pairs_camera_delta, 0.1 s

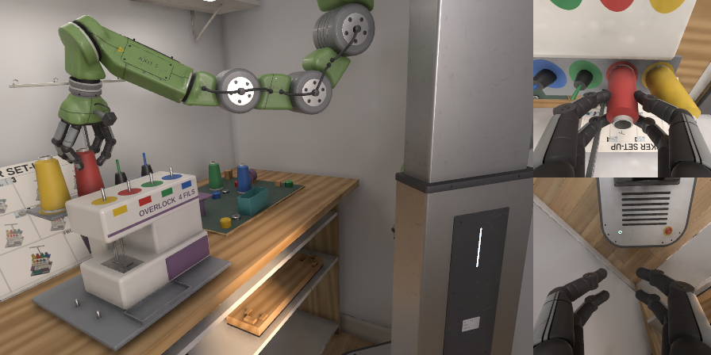R 504 224 1228, 7 96 28, -97 13 -20, 40, tips 18 -28 146, 18 28 147, -18 28 147, -18 -28 147. L -404 -41 780, -23 88 42, -54 24 -80, 30, tips 19 23 146, 18 -23 146, -18 -19 145, -18 20 145. Base. Camera 1236, -7 -96 -27

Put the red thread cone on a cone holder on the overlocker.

R: position x=+0 y=+0 z=+0 grip=+1 index index_x=+0 index_y=+0 index_z=+0 middle middle_x=+0 middle_y=+0 middle_z=+0 ring ring_x=+0 ring_y=+0 ring_z=+0 | L: position x=+0 y=+0 z=+1 grip=-15 thumb thumb_x=-1 thumb_y=-11 thumb_z=-4 index index_x=+1 index_y=+16 index_z=-6 middle middle_x=+1 middle_y=+10 middle_z=-3 ring ring_x=+1 ring_y=-11 ring_z=-4 | base forward=+0 left=+0 turn_left=+0.0
